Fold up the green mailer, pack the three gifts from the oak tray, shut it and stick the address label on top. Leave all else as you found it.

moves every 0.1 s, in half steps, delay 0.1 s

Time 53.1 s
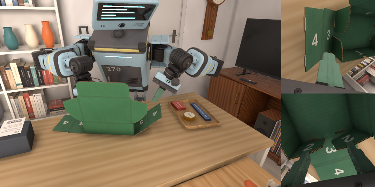C525 R442606421500600499489499401068e379559467 L519592422452588497413452510000e597567476

L564534474505494536500
L556556474493514539500
L525578483491512540500e514526531
L489586493495504535500
L448560498499502522500
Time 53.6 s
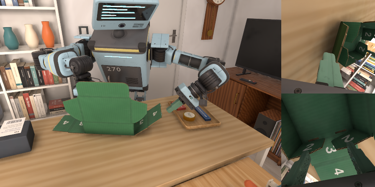C525 R442606421500600498489498401068e379559467 L533604417425566497434425501000e605572489

L418518499499500505515
L411466499496494493500
L418430495491488489532
L429438491487482487500
L440468489485480486527e488480477
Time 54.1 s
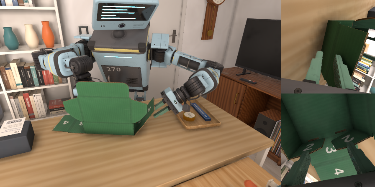C525 R442606421500600498489498401068e379559466 L514603417422561491438421502029e602575484

L443492487483480487500e485486474
L445506486480480486500
L455518491480482482500
L466524497480482474500
L471526498479486461500
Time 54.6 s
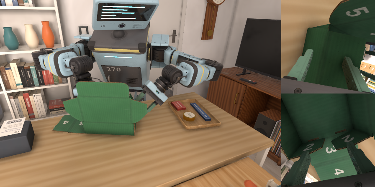C525 R442606421500600499489499401068e379559466 L499600415435568466427432503056e597572477

L478528499480488447494
L486532496480490438500
L491534496477492434493e417488430
L495536496480496435500e414488437
R498522497503500501482 L501540497485498439500e418494448
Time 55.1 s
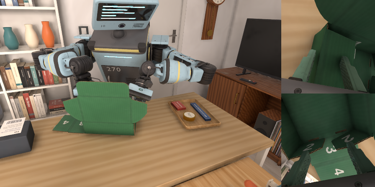C525 R442606421500600499489499401068e379559466 L493606415477580444403475504046e581571461

R498524497 L507542496488498449500e436498463
R499526498 L511536496491500461490
L514528496496500477500
R501520497 L513520499499500491487
L515512498
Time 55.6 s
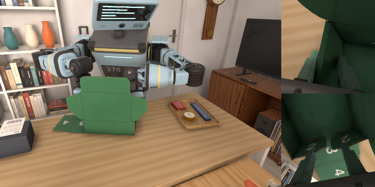C525 R442607421500600499489499401048e379559466 L495614414510575435401515503036e567570453

L513508499504500502490
L513506499504500507490
L511506498503498510490
L506506499503498517490
L502506499502500520492
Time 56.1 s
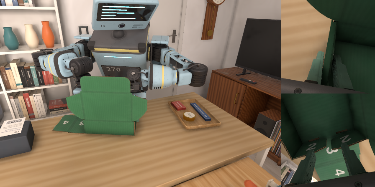C525 R442607422500600499489499401048e379559466 L497615414505576435400509504016e571571455

L502506499503500512494
L503506498502498503495
L503506498503500501495
L503506498503500501495
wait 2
L502516499501500502507
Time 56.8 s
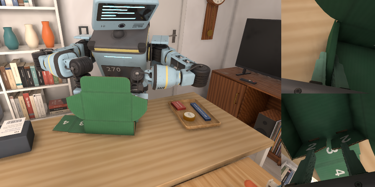C525 R442607422500600499489499401048e379559466 L497615414498576435400500503009e575572457

L502528499
L502538499503502501507
L502542499
L503540498e503510505
L502540496
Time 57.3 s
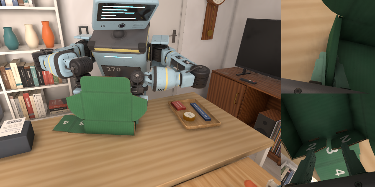C525 R442607422500600499489499401048e379559466 L497618415498576435400500503010e575574458

L502540496
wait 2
L503536494
L503528494
L503522494
L501520495
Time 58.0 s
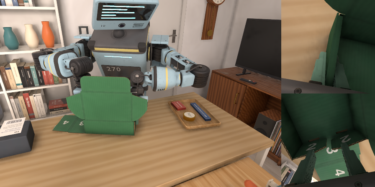C525 R442607422500600499489499401048e379559466 L497619415498578437400500503010e575574458

hold
hold
R500500496 L501520495494500501490
R496484498503502501460
R477482500497520499460
R454492504495540499460
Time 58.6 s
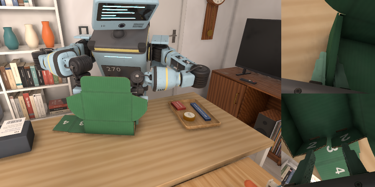C525 R441605422500600500487500401043e379558466 L497619415498578438400500503009e575574458

R446502506495548499464
R443506506495552499500e450498522
R433514500500570500500e447502529
R420526494504588500500e452512528 L503520494494500501500
R416540492506598499500e453520530
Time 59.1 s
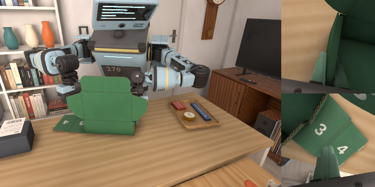C525 R424606423499600497435497424000e366559473 L497619415498578438400500503009e575574458

R414550493505598497500e452528533
R408550494503586498500e453526535
R409548496502568499500e456518535
R445542498503540501500
R485536497
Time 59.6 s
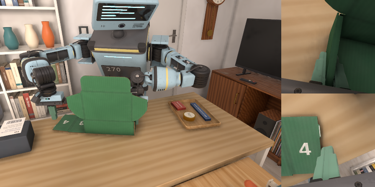C525 R400619422500600500400500491000e353565482 L497619415498578438400500503009e575574458

R503528498
R503520498
R502514496
R501510497
R501510497
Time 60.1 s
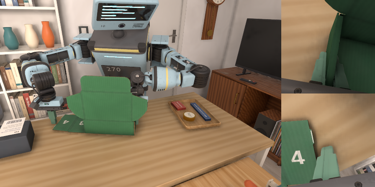C525 R400624422500600501400500493000e352568483 L497619415498578438400500503009e575574458

R501510497500500500500
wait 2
R509506499
R519502500
R525502499
R520502498500500500500
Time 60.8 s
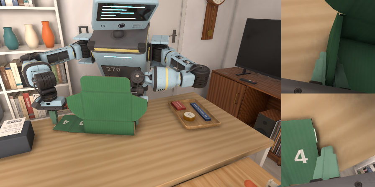C525 R402624423500600500400500493000e353568482 L497619415498578438400500503009e575574458

R512496497
R511488498497500499500
R510482497482500497500 L503518494494500501500
R510480497464500494500
R511478498451506487500
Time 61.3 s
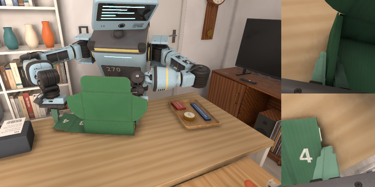C525 R404621422500600491400500495000e352567483 L497619415498578438400500503009e575574458

R515476498450512474500
R519474500464516451500e442514574
R521478499481516432500e446518578
R521484499495506421500
R521488499504496421500
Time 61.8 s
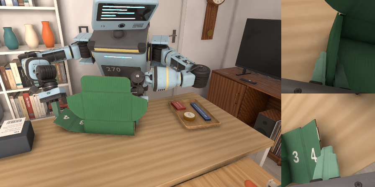C525 R407615423535584458408539504000e338570501 L497619415498578438400500504009e575574458

R526486494516486428500e501550518
R539482487529470439500e531556470
R548488490529464455500
R550502498522470471500
R546494503514482489500
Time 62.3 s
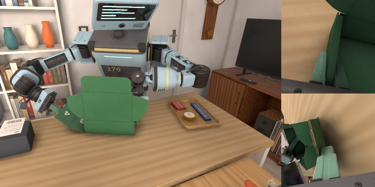C525 R416611421581557485443582502000e340582502 L498619415499578438400500502009e575574458

R549472504508490505515
R542450496498502513500
R541454494493510516535
R544464488488516514500
R550474482485518514527
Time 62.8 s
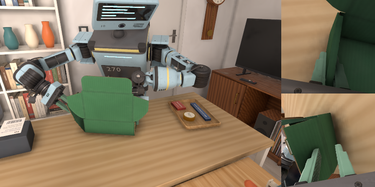C525 R427602421577562486438578503034e344579494 L497619415497578438400499503009e576574458

R554488482483520515500
R554500482483520515500e515476477
R547512486482520517500
R539520491481520523500
R530526496481516535500
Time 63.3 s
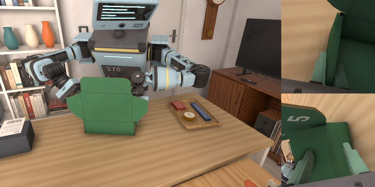C525 R441601417562568462427568503055e348573488 L497619415498578438400500503009e575573458

R524526497483514550495
R517528497483512561500
R510532497481510567496
R505532497484506567500e581464445
R502532496488504563500e581466452 L500518496
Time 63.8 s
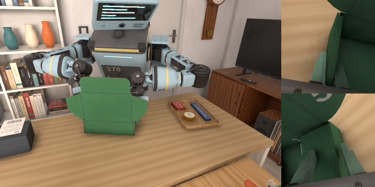C525 R447607417518580443403524503046e362566476 L497619415498578438400500503009e575573458

R498534497490502554500e574480463
R490536499493500544489e556494476
R486530499496500528500
R486526499499500514490
R485518497500500504488
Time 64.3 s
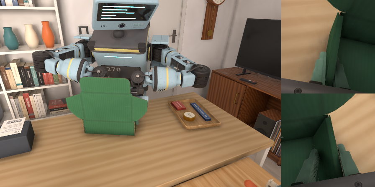C525 R445614417485575436401484504032e378561467 L497619415498578438400500503009e575574458

R486514499502500499490
R483512499504502495490
R483510499503502494490
R486510499503502489490
R489512497503504482490
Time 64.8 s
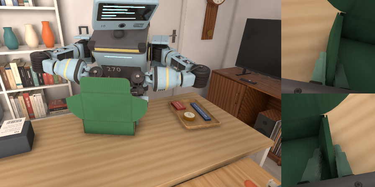C525 R444614417492575435400491502022e374562469 L497619415498578438400500504009e575574458

R491510496503504485490
R491510496503502494491
R491510496503502501492
R491510496502502503493
R491510496502502503493
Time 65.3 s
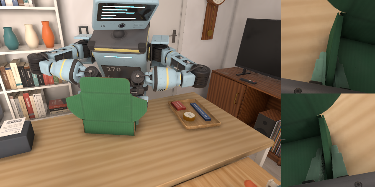C525 R444614417500576435400502503013e369565471 L497619415498578438400500504009e575574458

R491510496502502503493
hold
hold
R491506496
R492502495
R492500495
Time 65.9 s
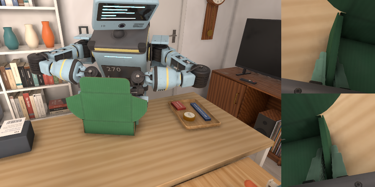C525 R444614417500576435400502503012e369565471 L497619415498578438400500504009e575574458

R494498497
R494498497502502503495e503490498
R494500497501500502495e500490500
R495500496500500500495
hold
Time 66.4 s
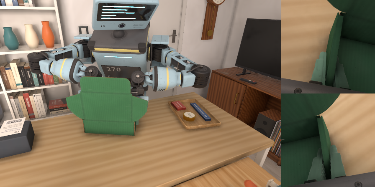C525 R443614417498576436400501504009e370563471 L497619415497578438400500504009e575574458

hold
hold
R496516498502500499507
R496532498
R495542499
R495548499504502502507
